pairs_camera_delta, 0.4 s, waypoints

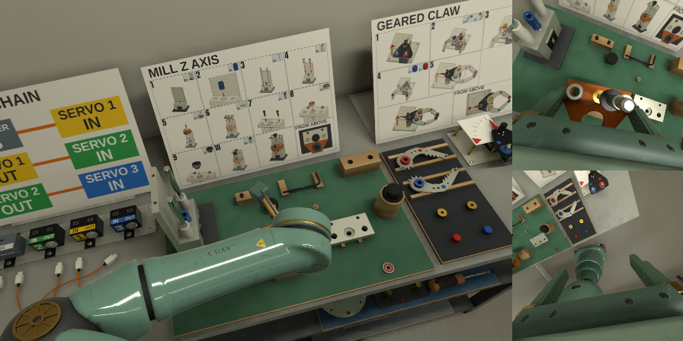R 518 -85 394, 7 58 81, 100 -6 -5, 110. L 39 123 664, -9 15 98, 94 -32 13, 100. Base. Camera 737, -7 -57 -82

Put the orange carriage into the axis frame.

R: position x=+0 y=+0 z=+0 | L: position x=-55 y=-49 z=-37 rotation rx=-2.2 ry=-16.0 rz=-22.4 grip=-10 | base forward=+0 left=+0 turn_left=+0.0
